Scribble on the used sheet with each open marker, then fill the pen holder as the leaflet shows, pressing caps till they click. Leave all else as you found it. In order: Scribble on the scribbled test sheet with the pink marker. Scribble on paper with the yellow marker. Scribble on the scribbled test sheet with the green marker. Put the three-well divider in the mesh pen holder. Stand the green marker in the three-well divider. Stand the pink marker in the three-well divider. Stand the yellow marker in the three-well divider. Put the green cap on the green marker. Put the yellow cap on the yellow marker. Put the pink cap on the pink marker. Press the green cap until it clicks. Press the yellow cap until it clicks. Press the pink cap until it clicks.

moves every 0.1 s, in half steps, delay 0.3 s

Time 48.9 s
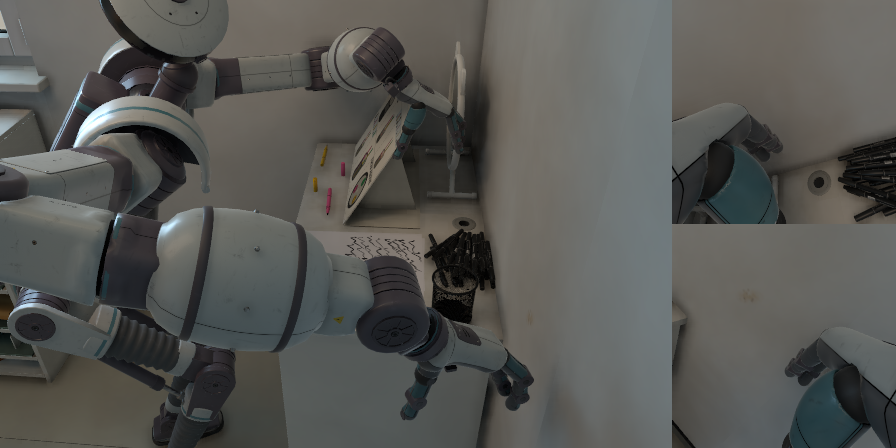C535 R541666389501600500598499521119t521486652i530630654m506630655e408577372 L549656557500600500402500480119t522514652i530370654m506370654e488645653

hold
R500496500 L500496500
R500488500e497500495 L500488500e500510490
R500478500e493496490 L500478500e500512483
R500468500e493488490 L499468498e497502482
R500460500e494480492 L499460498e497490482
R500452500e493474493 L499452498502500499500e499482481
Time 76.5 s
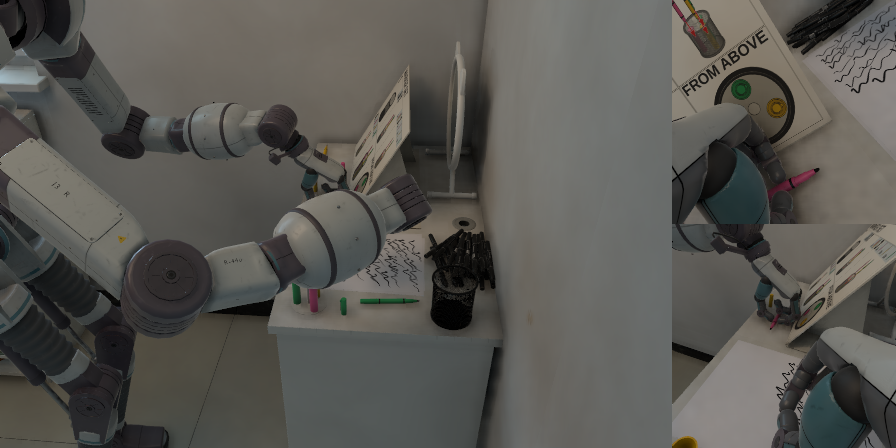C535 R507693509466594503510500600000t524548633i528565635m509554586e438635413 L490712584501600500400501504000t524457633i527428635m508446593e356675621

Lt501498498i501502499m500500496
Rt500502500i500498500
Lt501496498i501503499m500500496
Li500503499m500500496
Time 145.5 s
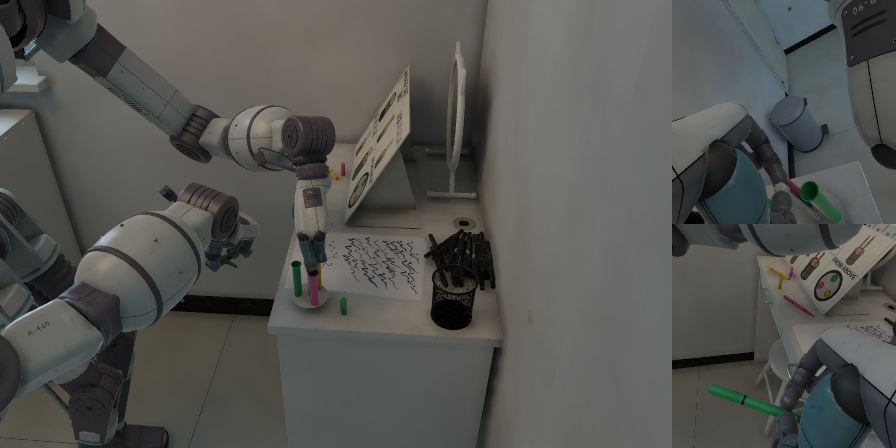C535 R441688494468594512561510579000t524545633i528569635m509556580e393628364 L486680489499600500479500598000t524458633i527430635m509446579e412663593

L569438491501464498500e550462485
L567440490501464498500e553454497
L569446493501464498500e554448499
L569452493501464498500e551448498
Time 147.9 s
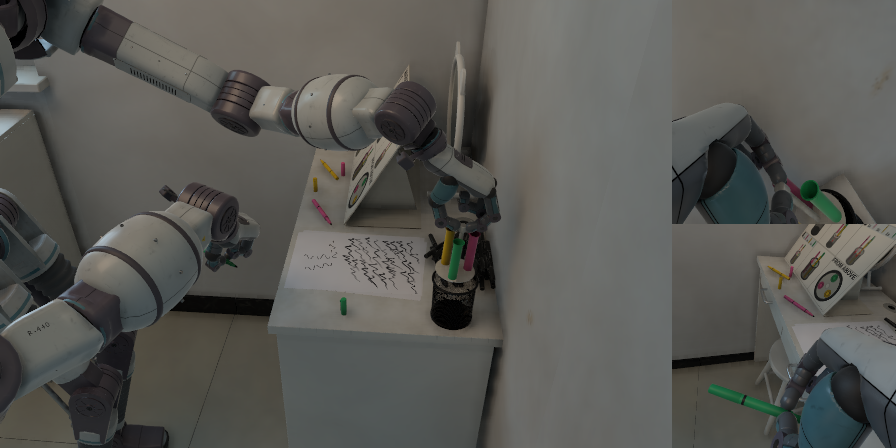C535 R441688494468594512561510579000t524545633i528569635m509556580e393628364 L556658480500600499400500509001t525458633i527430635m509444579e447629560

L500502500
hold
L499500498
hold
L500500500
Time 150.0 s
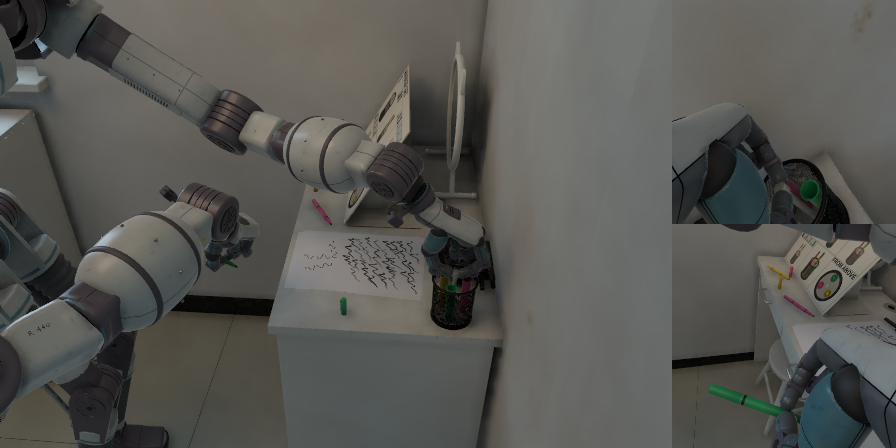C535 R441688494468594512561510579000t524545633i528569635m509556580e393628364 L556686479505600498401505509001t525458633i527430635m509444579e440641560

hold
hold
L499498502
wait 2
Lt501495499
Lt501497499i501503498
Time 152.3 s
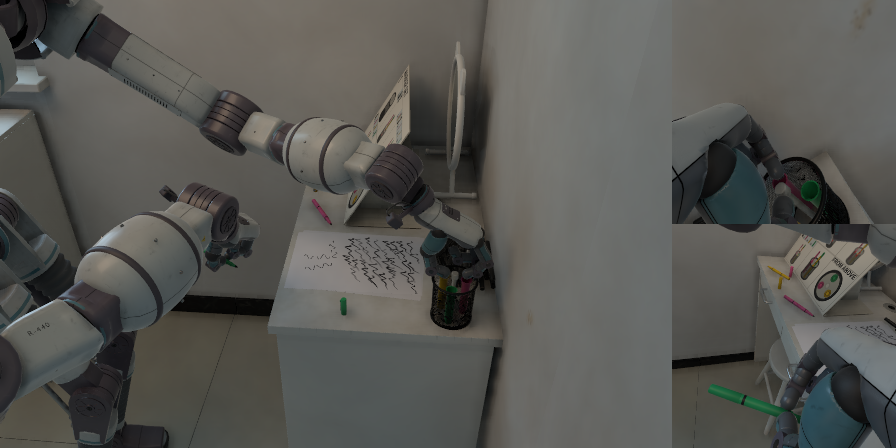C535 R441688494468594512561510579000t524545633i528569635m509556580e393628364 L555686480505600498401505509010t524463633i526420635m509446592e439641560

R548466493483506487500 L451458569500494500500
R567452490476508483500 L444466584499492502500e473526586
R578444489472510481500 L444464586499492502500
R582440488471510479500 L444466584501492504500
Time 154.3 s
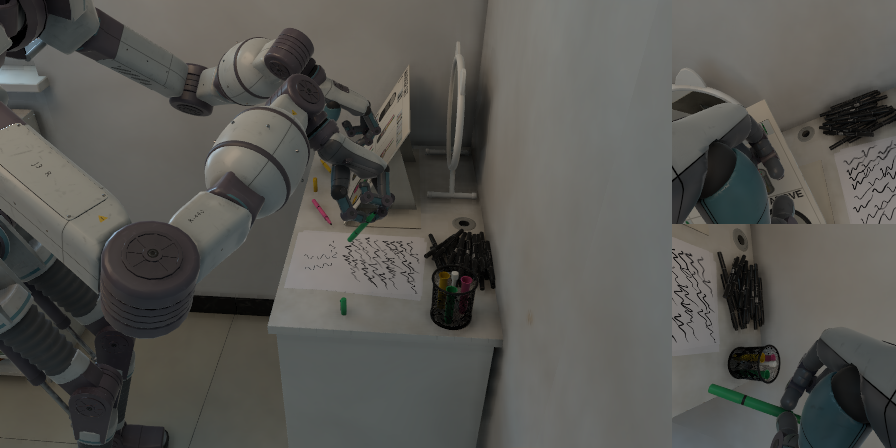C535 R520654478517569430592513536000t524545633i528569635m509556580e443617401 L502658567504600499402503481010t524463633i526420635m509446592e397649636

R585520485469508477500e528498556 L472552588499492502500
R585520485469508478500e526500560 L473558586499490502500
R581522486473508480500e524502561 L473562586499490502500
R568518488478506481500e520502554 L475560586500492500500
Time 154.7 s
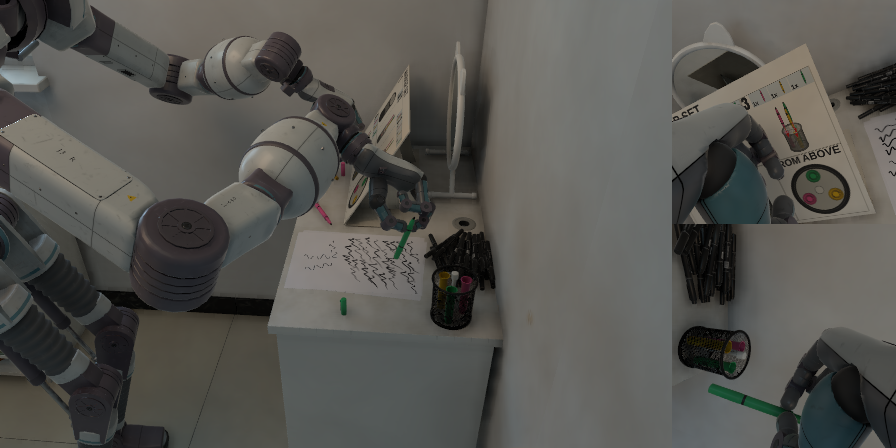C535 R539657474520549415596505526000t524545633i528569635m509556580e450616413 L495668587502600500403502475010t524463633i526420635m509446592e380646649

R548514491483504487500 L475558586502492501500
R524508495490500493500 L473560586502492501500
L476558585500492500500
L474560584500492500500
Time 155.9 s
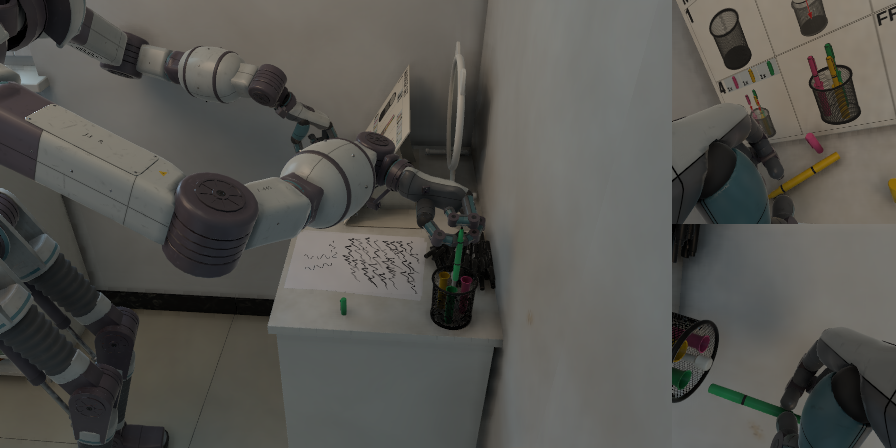C535 R555660471521529407598496520000t524545633i528569635m509556580e454616426 L482700631501600500408500460010t524463633i526420635m509446592e349636664

R492536506
R494540505
R500532500
R500536500
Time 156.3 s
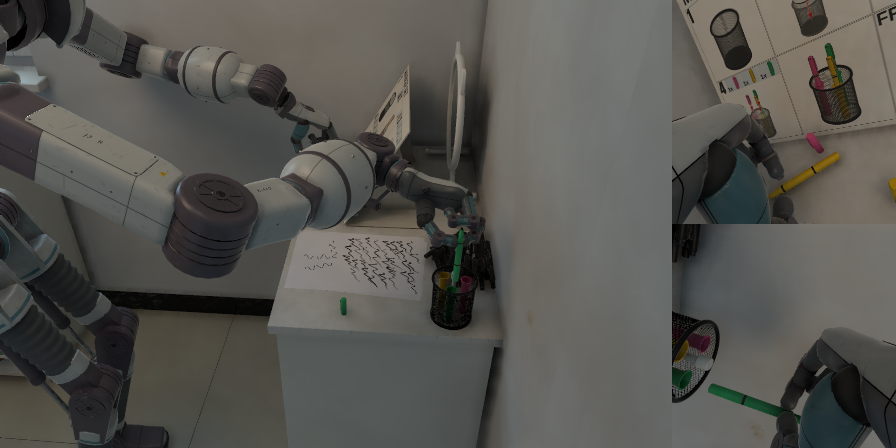C535 R554663471521529407598496520000t524545633i528569635m509556580e454619427 L482699631501600500408501460010t524463633i526420635m509446592e349636664

R498548499e496516515
R498558499500500500500e495520517
R499558502e494524519
R499550502
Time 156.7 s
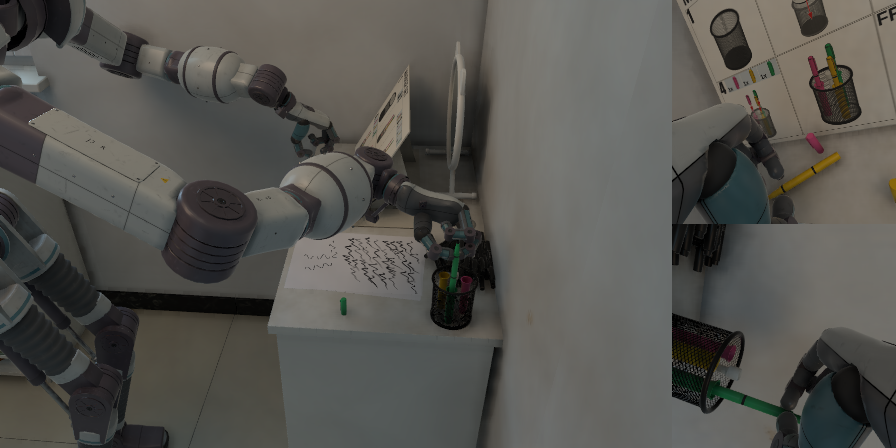C535 R554671472520529407598496520000t524545633i528569635m509556580e453622429 L482699631501600500408501460010t524463633i526420635m509446592e349636664

R502534501
R500518500
hold
hold
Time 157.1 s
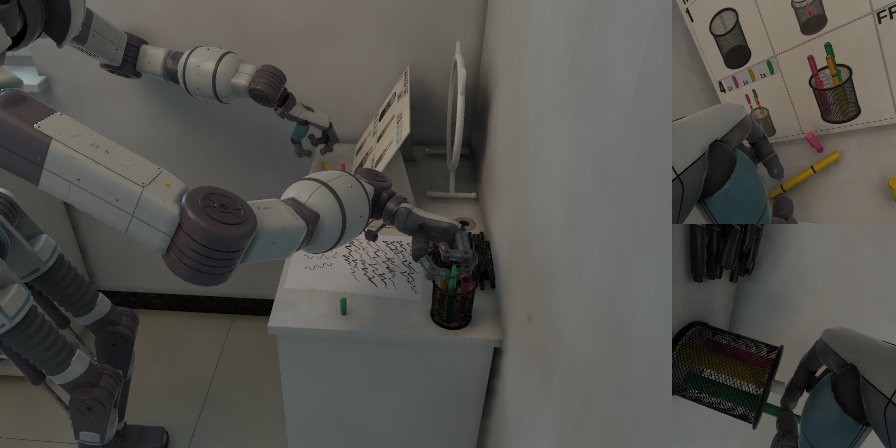C535 R554683472520529406598496520000t524545633i528569635m509556580e451627433 L482699631501600500408501460010t524463633i526420635m509446592e349636664

hold
Rt500502499i500497498
Rt500501500i500499500
Rt500499500i500501500
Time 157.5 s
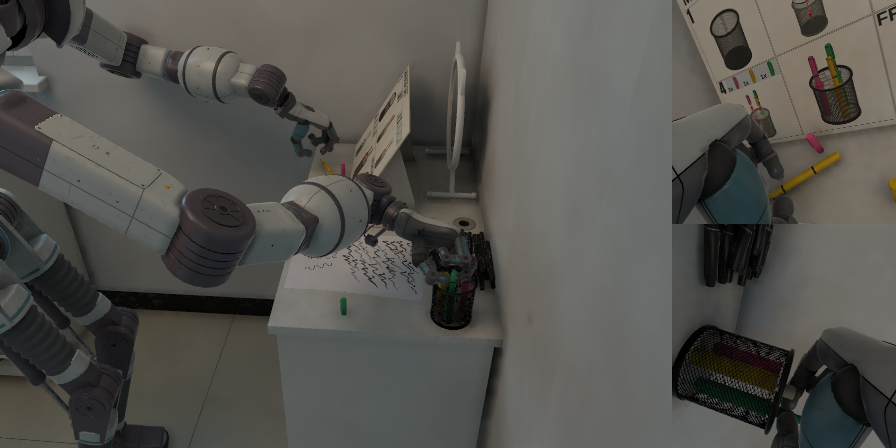C535 R554684472520529407598496520000t524545633i528569635m509556580e451627433 L482699631501600500408501460010t524463633i526420635m509446592e349636664

hold
Rt500499500i500501500
Rt500498500i500502500
Rt500496500i500503500
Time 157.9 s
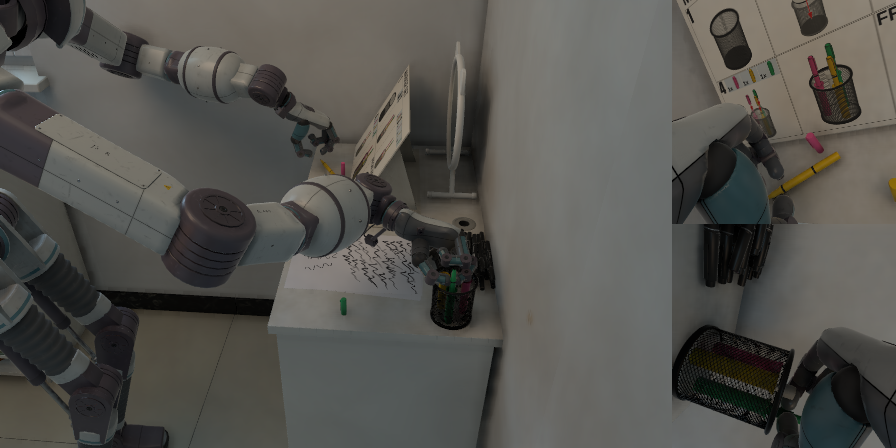C535 R554684472520529407598496520000t524544633i527570635m509556580e451627433 L482699631501600500408501460010t524463633i526420635m509446592e349636664

Rt500493500i499508500m500499504
Ri499508500m500500507
Rm500500507
Rm500500507
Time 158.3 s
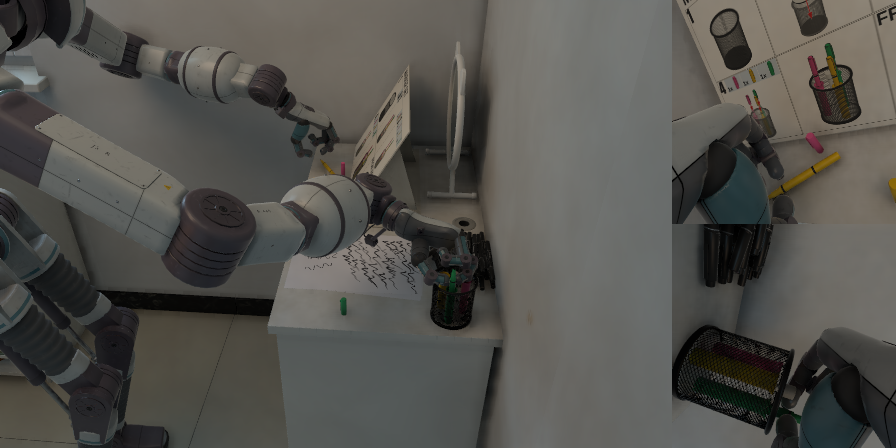C535 R554684472521529407598496520004t524540633i527574635m509555581e451627433 L482699631501600500408501460010t524463633i526420635m509446592e349636664

Rm500499506
hold
Rm500500503
Rt501500500
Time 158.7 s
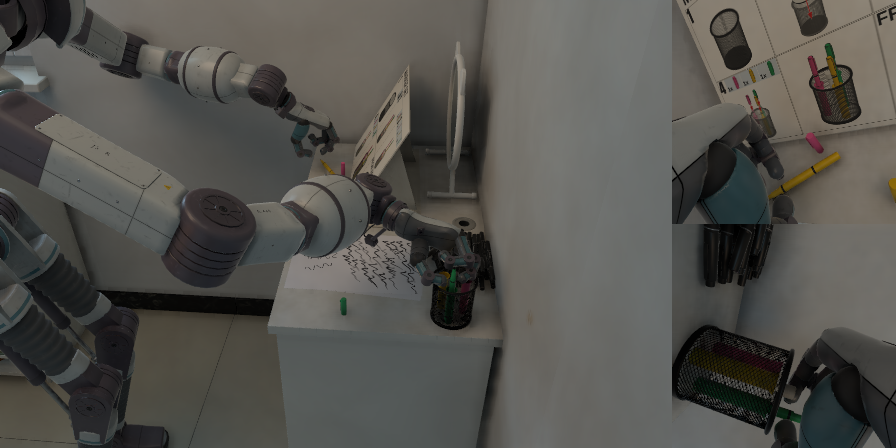C535 R554684472521529407598496520010t524537633i526580635m509554590e451627433 L482699631501600500408501460010t524463633i526420635m509446592e349636664

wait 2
R495480517
R488460536504500501500
R471456558513498504500
R450466571521498508500e502494499
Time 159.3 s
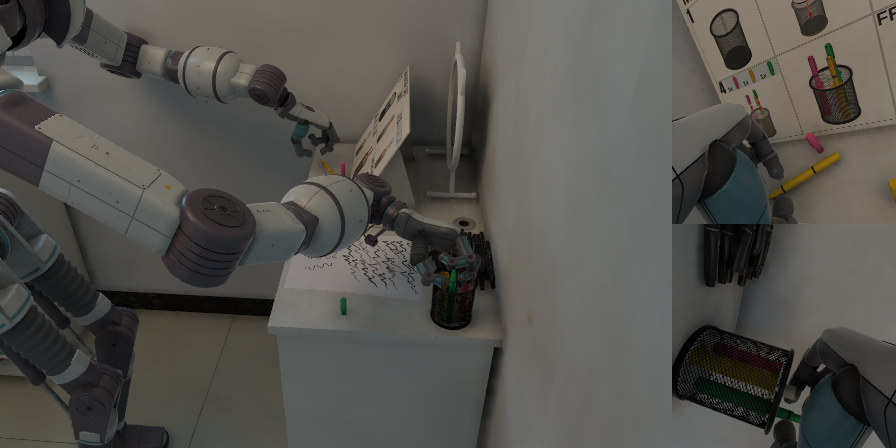C535 R554684472520529407598496520010t524537633i526580635m509554593e451627433 L482699631501600500408501460010t524463633i526420635m509446592e349636664

R439472580526496510500e501500498
R437474582530496511500e496506499
R435478581532496511500e493512504
R435478581532496511500e493514508
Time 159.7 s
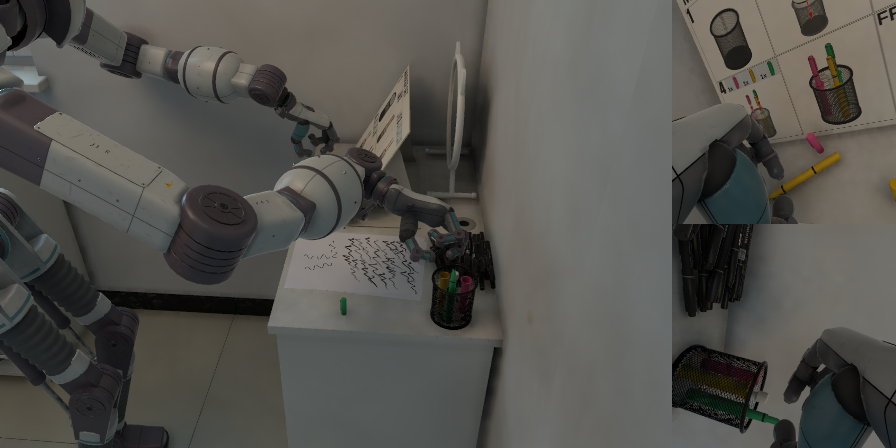C535 R544674488522543412597497523010t524537633i526580635m509554593e452626433 L482699631501600500408501460010t524463633i526420635m509446592e349636664

R434484583532496511500e492520512
R432492582533496514500e489528518
R434498583533496514500e486530521
R435506581532496511500e483532522
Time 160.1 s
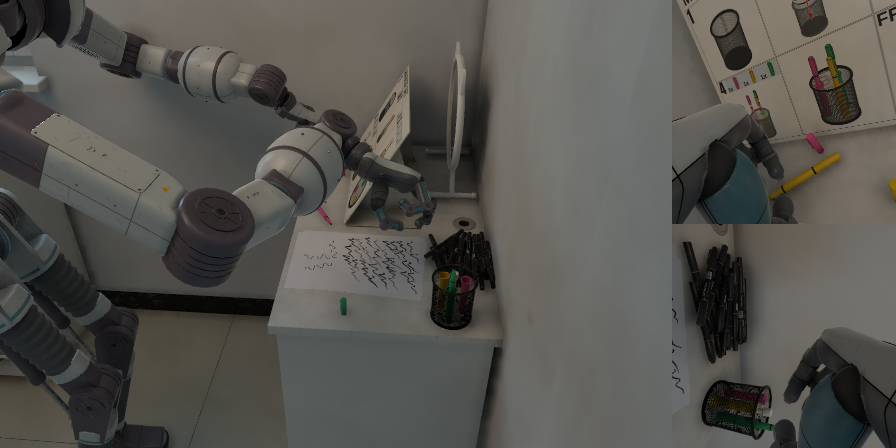C535 R531671504521562425597499526010t524537633i526580635m509554593e450629434 L482699631501600500408501460010t524463633i526420635m509446592e349636664

R435518579532496511500e481540524
R438524578532496511500e477542522
R438532576530496511500e473544521
R441538575528496510500e469546522
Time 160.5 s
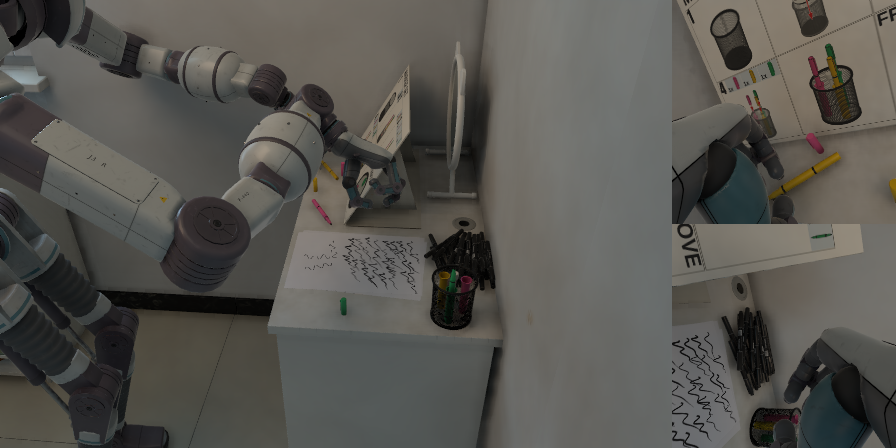C535 R517672523517581443595501530010t524537633i526580635m509554593e447636438 L482699631501600500408500460010t524463633i526420635m509446592e349636664

R442546573528496510500e465548519
R444550571530496511500e463548514
R445554569531494509500e459548513
R445554567529494508500e457548512
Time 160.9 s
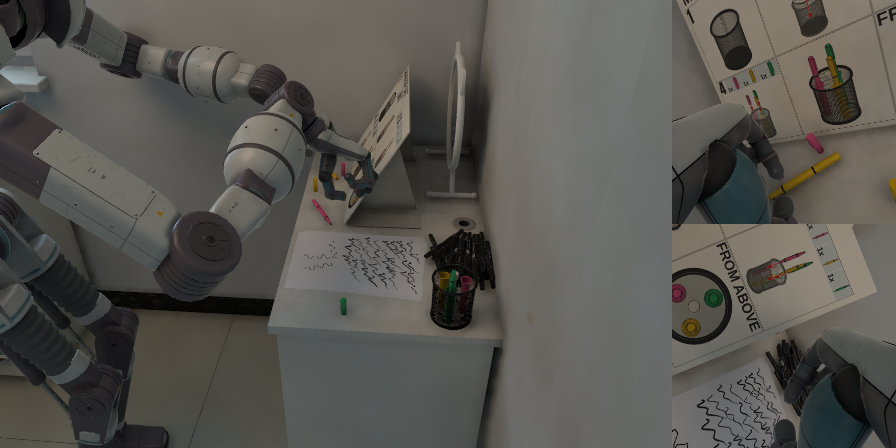C535 R501682543510593466594502533010t524537633i526580635m509554593e440646443 L482699631501600500408500460010t524463633i526420635m509446592e349636664

R443552567529496508500e456546514
R445552567528496510500e457544512
R455544556523496507500e462534510
R468534539517498505500
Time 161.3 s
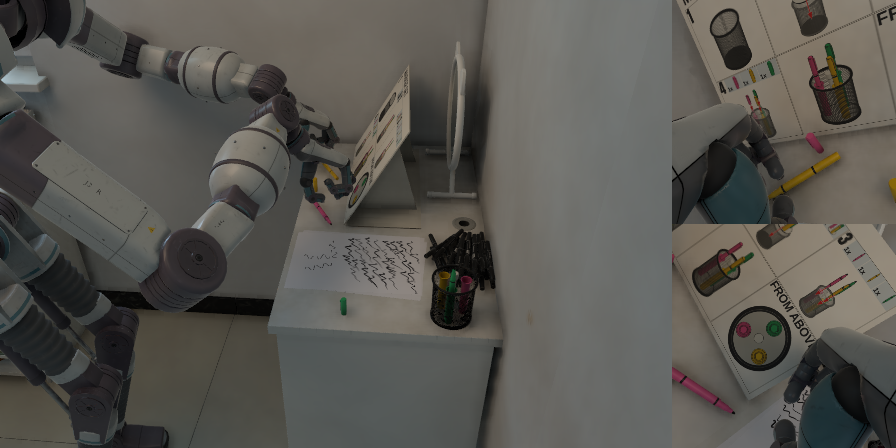C535 R489694559504599487593501537010t524537633i526580635m509554593e431656446 L482699631501600500408500460010t524463633i526420635m509446592e349636664

R484518520510498503500
hold
R500500500
R500502500502500501500
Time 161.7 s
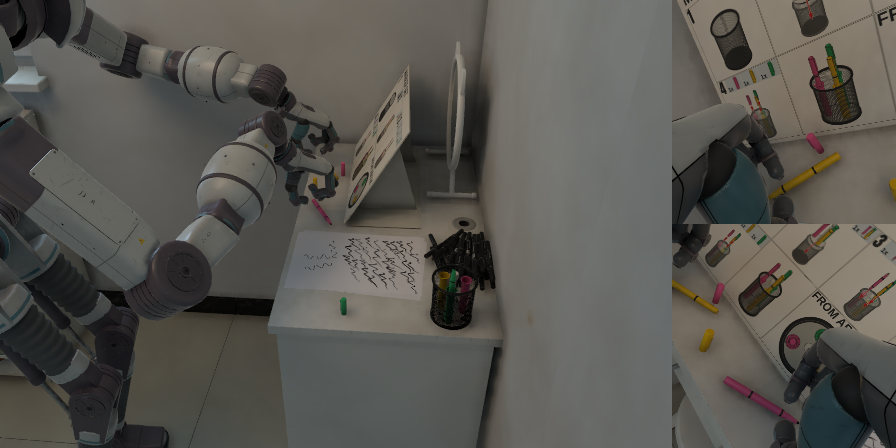C535 R481701569500600499592500539010t524537633i526580635m509554593e425662449 L482699631501600500408500460010t524463633i526420635m509446592e349636664

hold
hold
R516510494
R532524490500498500500
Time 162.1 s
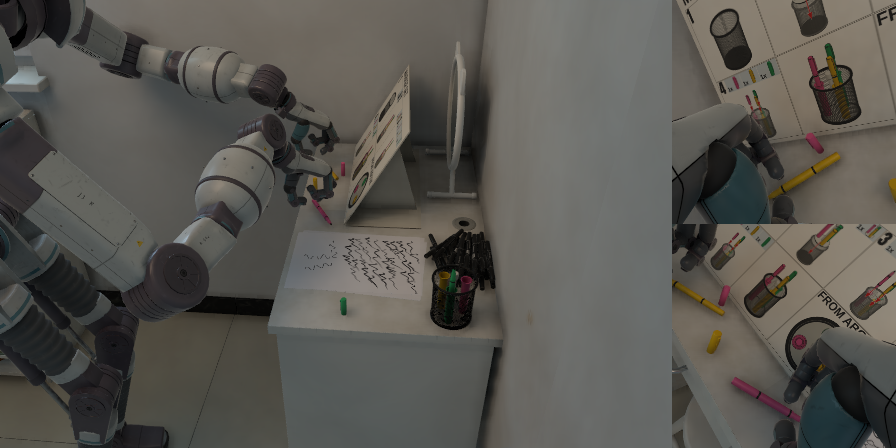C535 R481701569500600500592500539010t524537633i526580635m509554593e425662448 L482699631501600500408501460010t524463633i526420635m509446592e349636664

R539530488
R538530490500498500500
R527530493
R514530496
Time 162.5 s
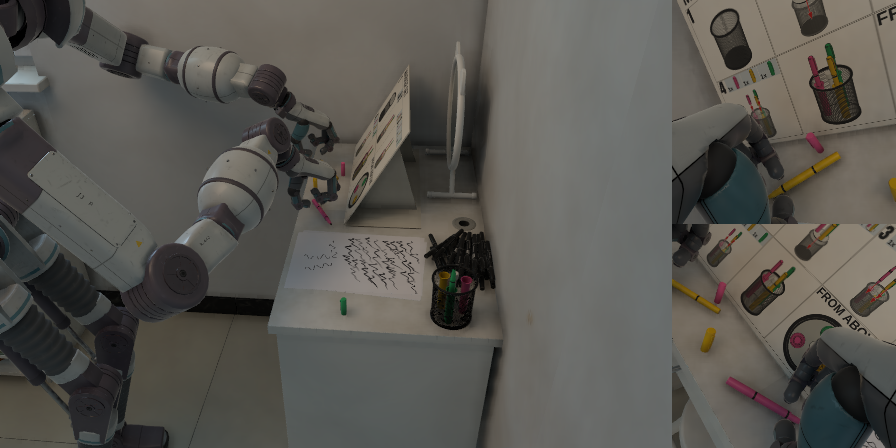C535 R487705568500600500592500540010t524537633i526580635m509554593e425662448 L482699631501600500408501460010t524463633i526420635m509446592e349636664

R505526497e499502498
R502522499
R500512500
hold
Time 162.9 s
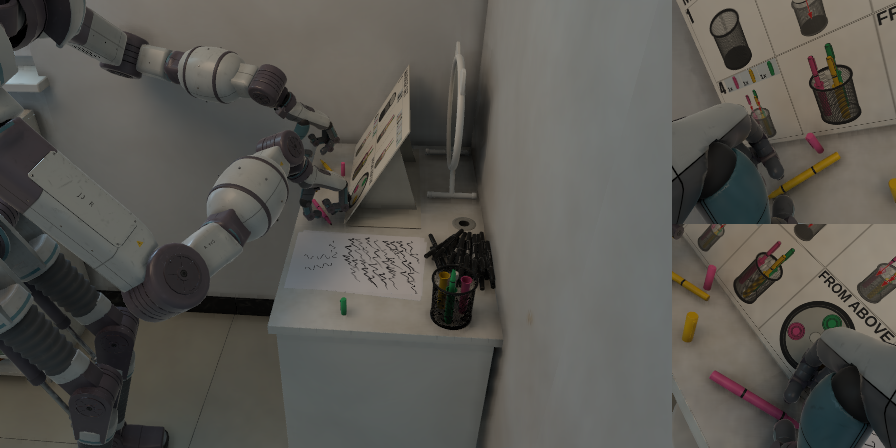C535 R491712567500600500591500541010t524537633i526580635m509554593e425662448 L482699631501600500408500460010t524463633i526420635m509446592e349636664

R498504499
Rt500501500i500499500
Rt500504500i500496500
Ri500496501
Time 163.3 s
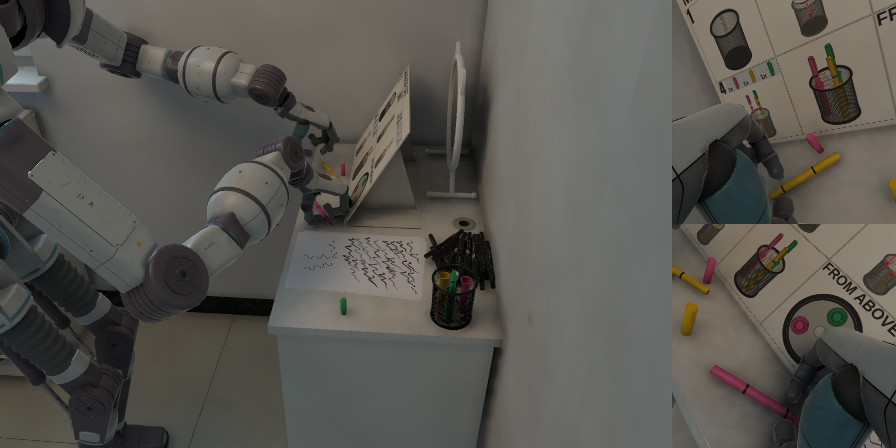C535 R491713567500600500591500540009t524537633i526579635m509554593e425662448 L482699631501600500408501460010t524463633i526420635m509446592e349636664

Rt500504500i500496501
Ri500496501
Rt500502500i501496500
Rt500503500i501496500
Rt500503500i501496501
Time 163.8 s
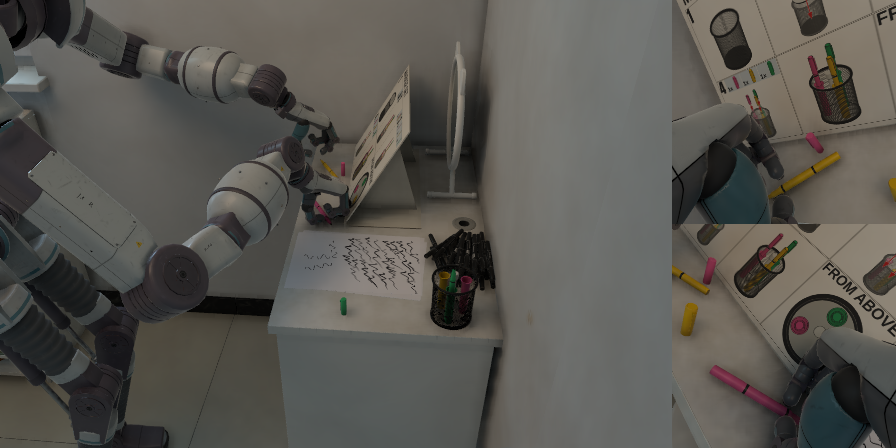C535 R491713567500600500591500540002t524541633i527574635m509554593e425662448 L482699631501600500408501460010t524463633i526420635m509446592e349636664

Rt500504500i500496501
Rt500500499i499500500
Rt500502498i500499499m500500497
Rm500499496
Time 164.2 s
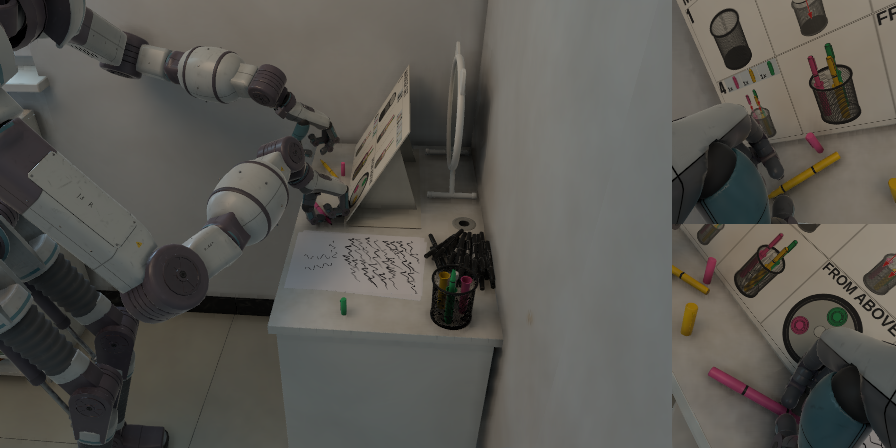C535 R491713567500600500591500540000t524543634i528570635m509554593e425662448 L482699631501600500408501460010t524463633i526420635m509446592e349636664

Rt500504499i500497499
Rm500500496
Rm500500496
Rt501503499m500500496
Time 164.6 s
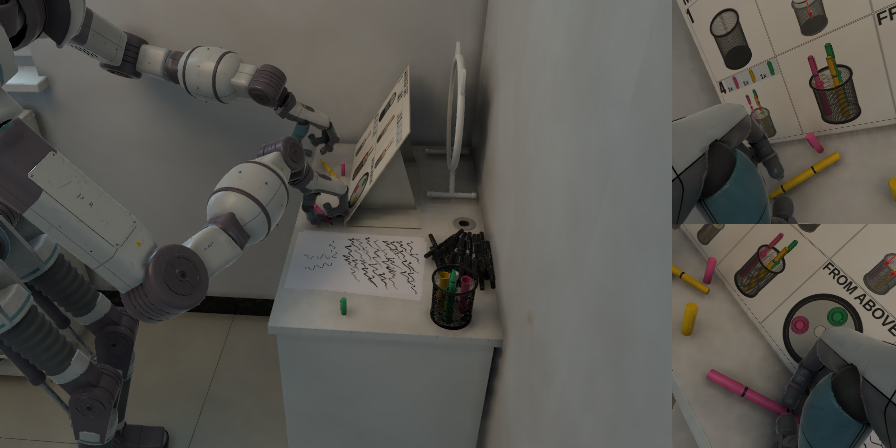C535 R491713567500600500591500540000t524544633i527570634m509554589e425662448 L482699631501600500408501460010t524463633i526420635m509446592e349636664

Rm500500496
Rm500500496
R500494500
R500484500m500501497
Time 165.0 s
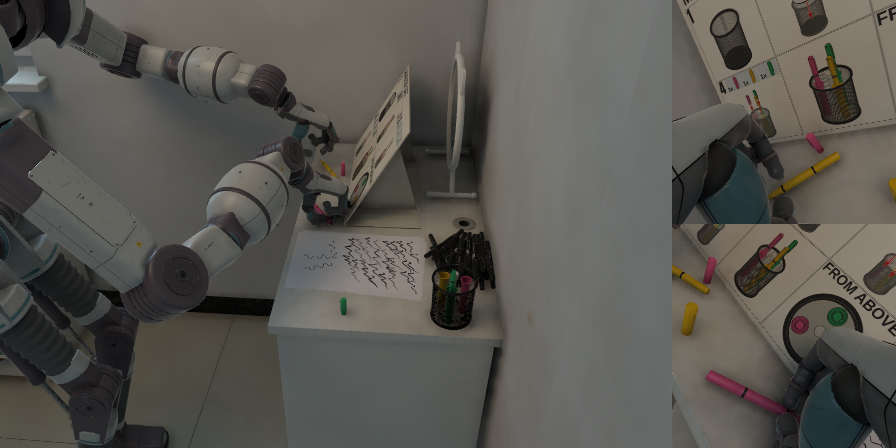C535 R491713567500600500591500540000t524544633i527570634m509554585e425662448 L482699631501600500408501460010t524463633i526420635m509446592e349636664

R500468500
R504454495499498498500
R516438480495494490500i500497499m500501499e527474479
R532426461488488484500
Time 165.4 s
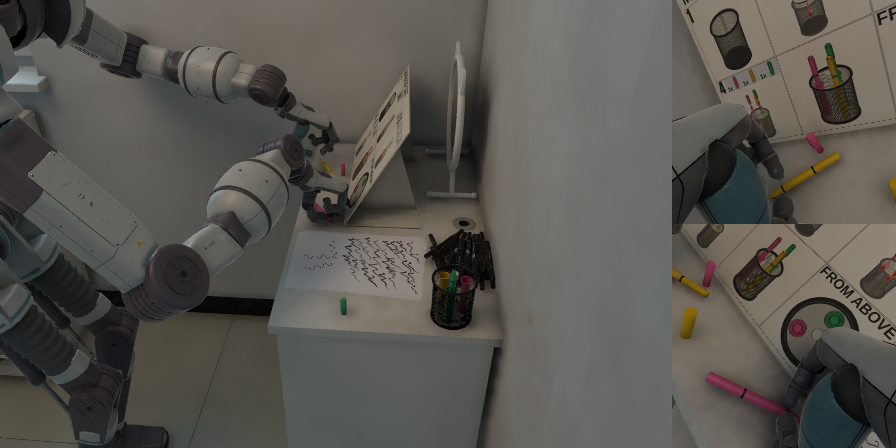C535 R491709567500600500591500541000t524545633i527570635m509555581e426661447 L482699631501600500408501460010t524463633i526420635m509446592e349636664

R542422450485484479500t500503499
R545424444486482475500i501496498
R546424442484482475500e533450443
R546424442483482474500e533444443
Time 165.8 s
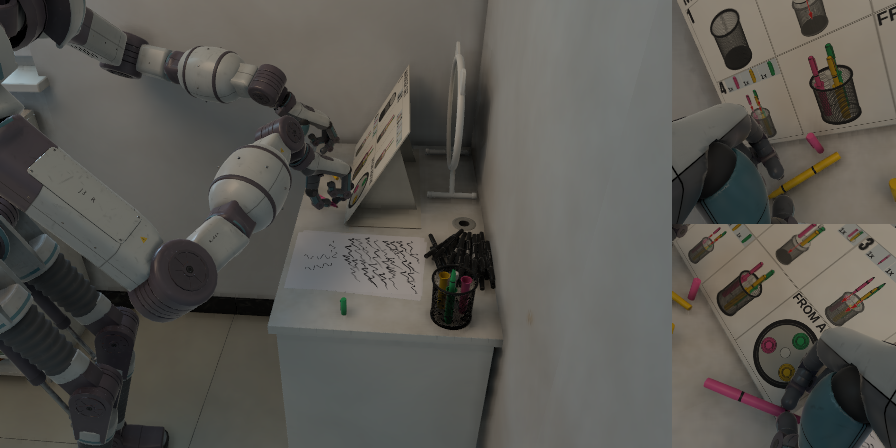C535 R497694559512599493587493548000t524545633i527570635m509556580e432654440 L482699631501600500408501460010t524463633i526420635m509446592e349636664

R548424443484482475500e527446443
R548428441484482477500e521448442
R549430439484482475500e518448439
R549434437483482472500e513448435
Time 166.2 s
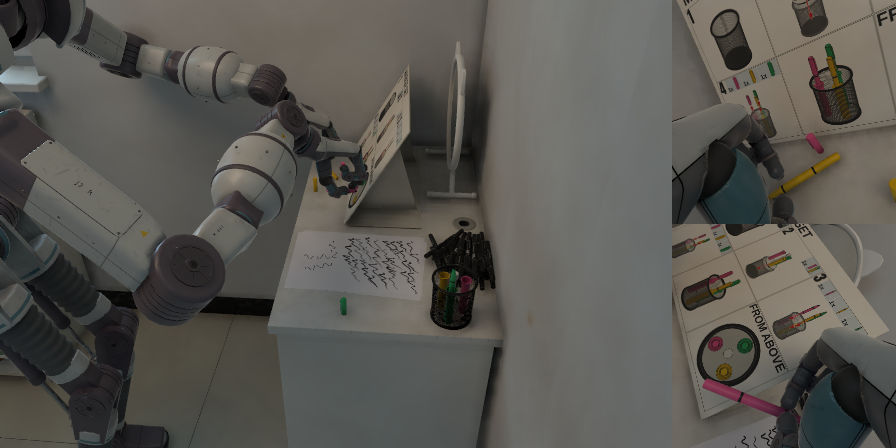C535 R508677546533593485577482561000t524545633i528570635m509556580e439643427 L482699631501600500408501460010t524463633i526420635m509446592e349636664

R550444435483482472500e506450435
R552450436483482472500
R552462436483480472500
R552470434483480472500
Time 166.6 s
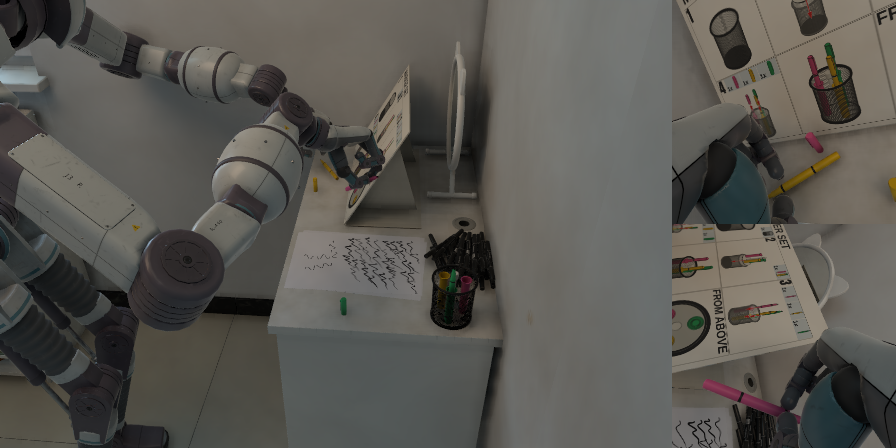C535 R520662532554582480563476574000t524545633i528570635m509556580e441632414 L482699631501600500408501460010t524463633i526420635m509446592e349636664

R551478433485480473500
R551488433485480473500e480468440
R552496434483482472500
R552502434483480472500
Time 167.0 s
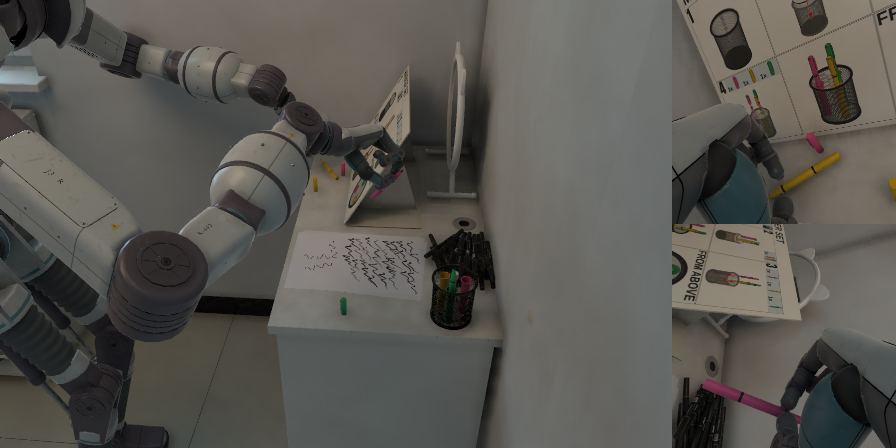C535 R532654518573566480546475585000t524545633i528570635m509556580e439624400 L482699631501600500408501460010t524463633i526420635m509446592e349636664

R552514434483480472500
R553518432483480472500
R553520432485480473500
R555518433486480471500
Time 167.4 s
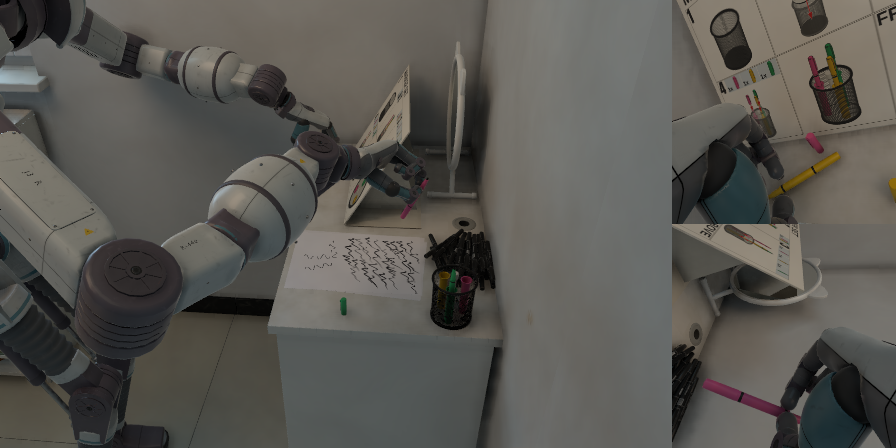C535 R545653504587546484528479594000t524545633i528570635m509556580e433620389 L482699631501600500408501460010t524463633i526420635m509446592e349636664

R555522433484480470500
R552520434483482472500
R543518446486484477500
R531514459490488483500
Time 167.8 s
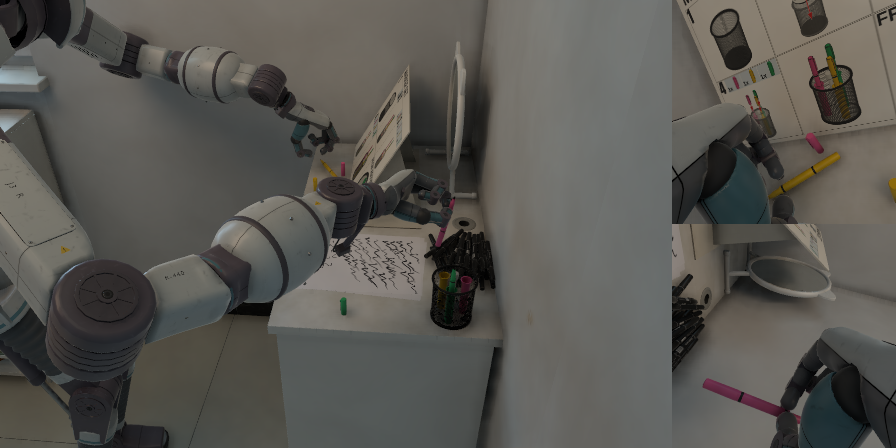C535 R558657488597522495508489599000t524545633i528570635m509556580e426625385 L482699631501600500408501460010t524463633i526420635m509446592e349636664

R517508478
R504502495499500496500
R500498500
hold
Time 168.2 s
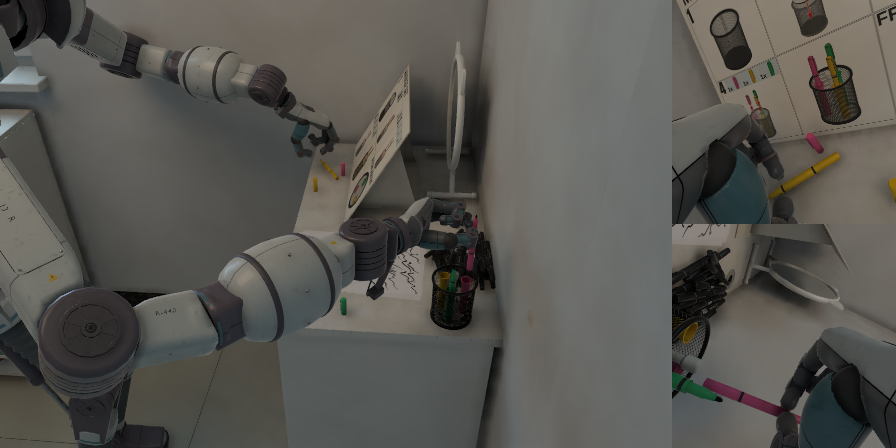C535 R564659481599513501499494600000t524545633i528570635m509556580e420636388 L482699631501600500408501460010t524463633i526420635m509446592e349636664

R502502501
R499510504500504506500
R497520503501506513500
R498522501501506511500
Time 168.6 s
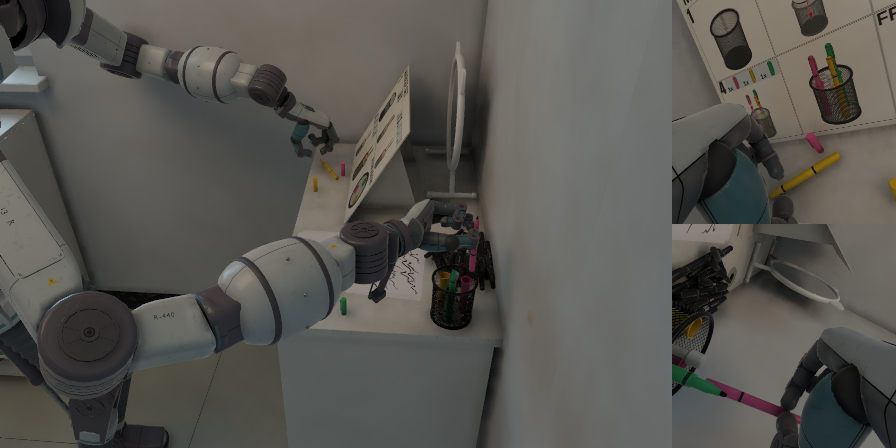C535 R564659481599512501500495600000t524545633i528570635m509556580e419637388 L482699631501600500408501460010t524463633i526420635m509446592e349636664

R498528499502504509500
R498528501
R500526500499500502500
R499540502
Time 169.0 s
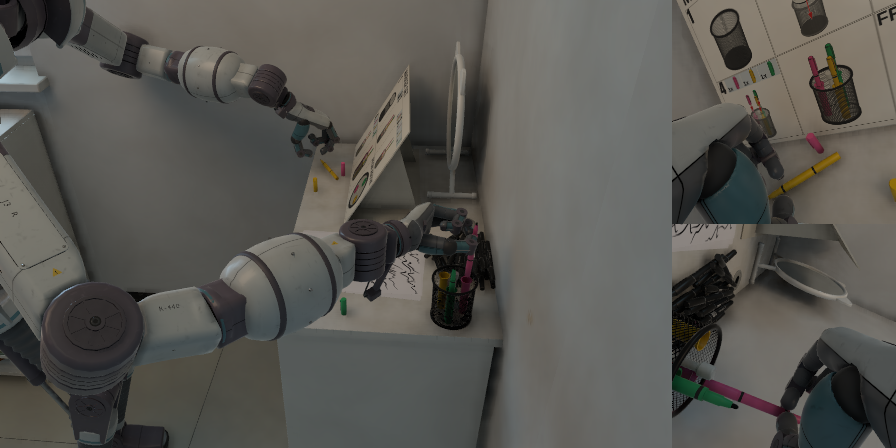C535 R563664481598519497504494600000t524545633i528570635m509556580e422633387 L482700631501600500408500460010t524463633i526420635m509446592e349636664

R502548501
R500556500
R500554500
R498544499
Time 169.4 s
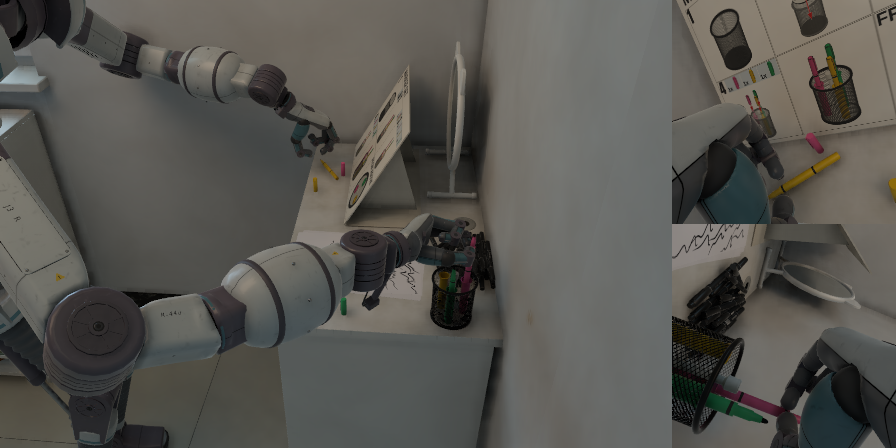C535 R564673481598520497504494600000t524545633i528570635m509556580e420639391 L482699631501600500408500460010t524463633i526420635m509446592e349636664

R498532499
R500516500
hold
hold
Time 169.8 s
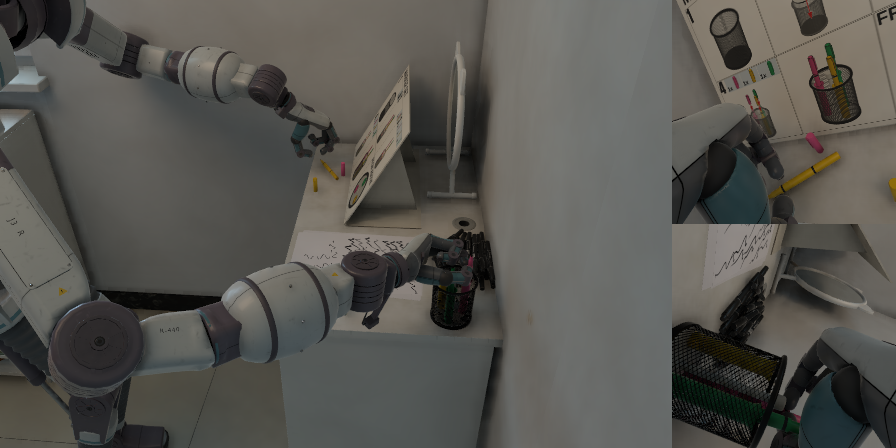C535 R563682481598520497504494600000t524545633i528570635m509556580e415648397 L482699631501600500408501460010t524463633i526420635m509446592e349636664

hold
hold
Rt501501500i501497498
Rt500501500i500499500
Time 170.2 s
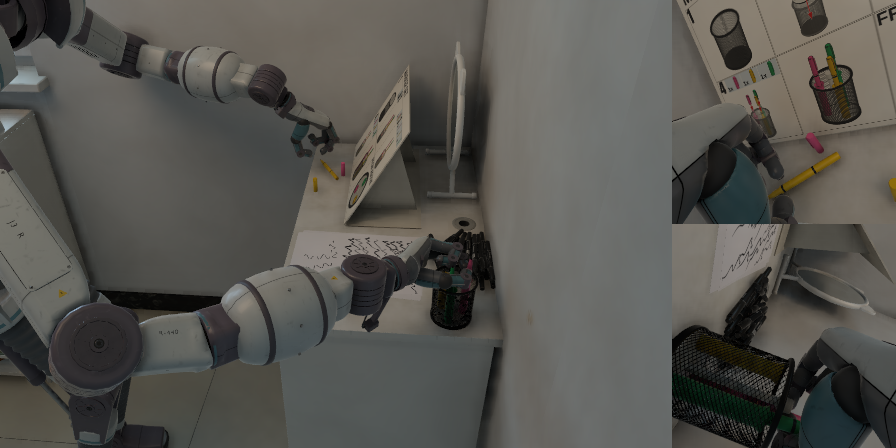C535 R563683481598520497504494600000t524545633i528570635m509556580e415649398 L482699631501600500408501460010t524463633i526420635m509446592e349636664

Rt500499500i500501500
hold
Rt500498500i500501500
Ri500502500
Rt500496500i499505500m500499503
Rt501493500i499508500m500499507
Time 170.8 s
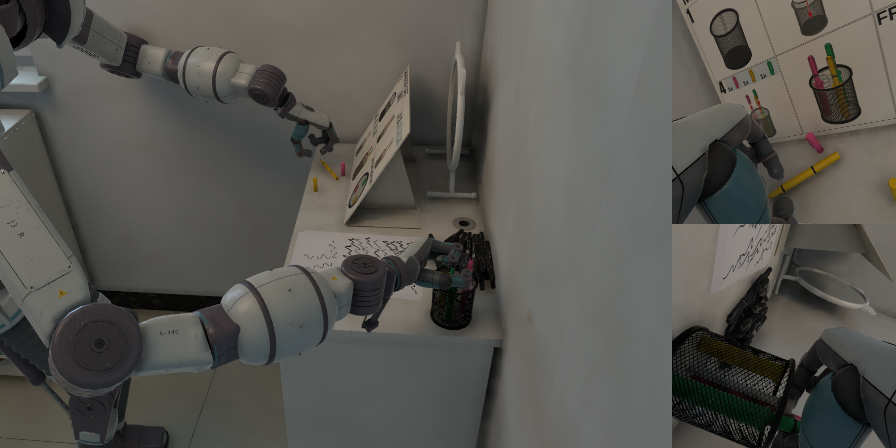C535 R563683481598520497504494600000t524544633i528571635m509556580e415649398 L482699631501600500408501460010t524463633i526420635m509446592e349636664

Ri499507500m500498509
Rt500497500m500499508
Rm500500506
hold
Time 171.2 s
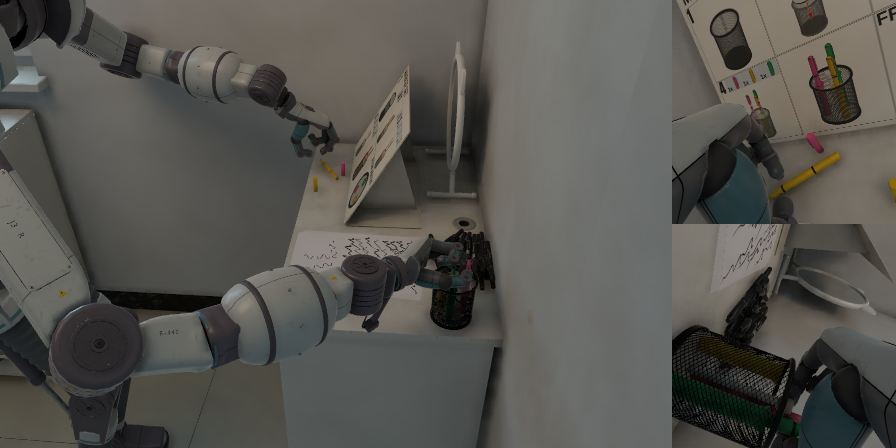C535 R563683481598520497504494600008t524538633i527578635m509554586e415649398 L482699631501600500408501460010t524463633i526420635m509446592e349636664

hold
hold
L509514513
Rm499500501 L517528526
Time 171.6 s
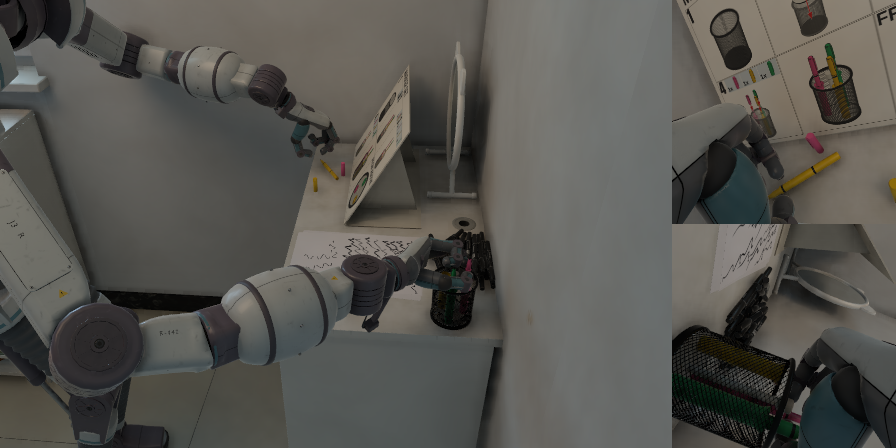C535 R563683481598520497504494600009t524537633i526579635m509554592e415649398 L482699631501600500408501460010t524463633i526420635m509446592e349636664

L521534529
L521534529502500501500
L513534520
L507530510500498500500
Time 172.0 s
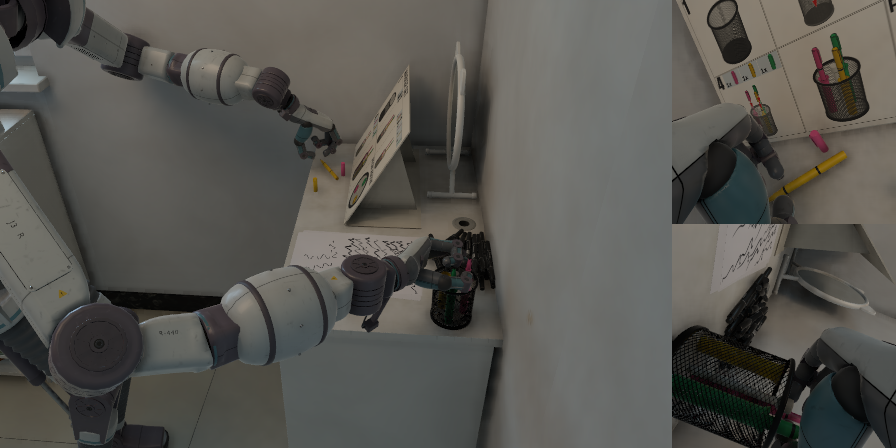C535 R563683481598520497504494600009t524537633i526579635m508554593e415649398 L485704635500600500408500460010t524463633i526420635m509446592e351638663

L503526505
L500522500
L498514499
hold
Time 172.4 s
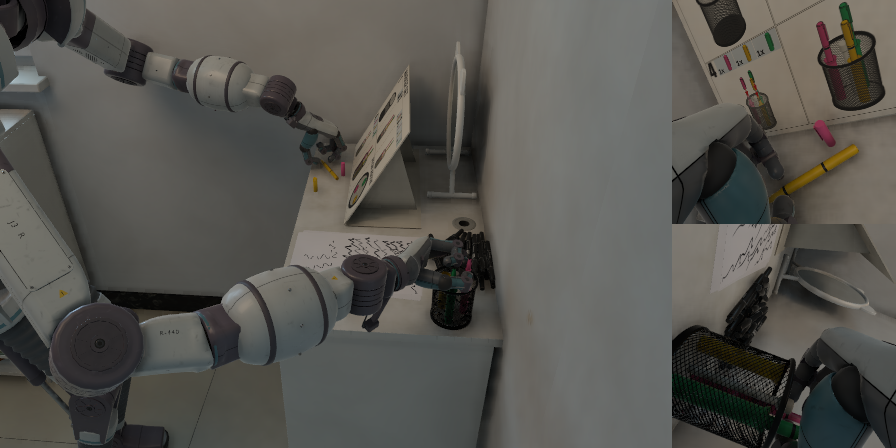C535 R563683481598520497504494600009t524537633i526579635m508554593e415649398 L487711638500600500409500459010t524463633i526420635m509446592e352641660

hold
Li500501501
Lt500496501i500504501
hold
Lt500496500i501504500
Lt500497500i501504501
